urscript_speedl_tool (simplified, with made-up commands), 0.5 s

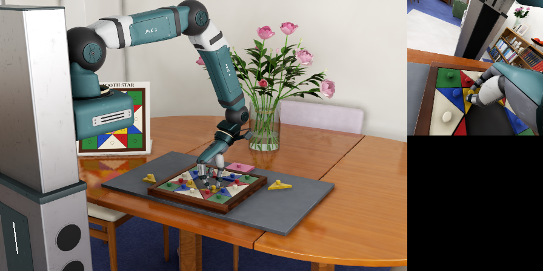R 23 589 1436, 10 97 -22, -93 1 -38, 4, tips 15 32 125, 16 59 125, 6 44 70. Base. Camera 1338, 0 29 96, 100 1 0

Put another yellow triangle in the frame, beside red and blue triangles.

speedl(in_tool([0.007, 0.004, 0.003, -0.01, -0.01, -0.01]), a=5)
rq_move(226)
set_thumb([0.000, -0.018, 0.003])
set_index([0.000, 0.017, 0.002])
set_middle([0.000, 0.000, 0.000])
set_base([0.000, 0.000, 0.000])
